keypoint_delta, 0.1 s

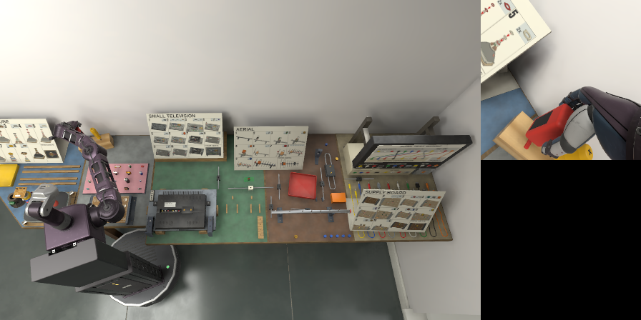R -926 1512 900, 6 100 3, -30 -1 96, 63, tips 12 1 104, 17 77 105, 3 77 105, -11 77 102, -23 78 91. Base. Camera 2472, 1 90 43, 100 -1 0

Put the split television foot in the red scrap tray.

R500483500498499504501499496t500499500m500501500r500500500l499500500 B500500500
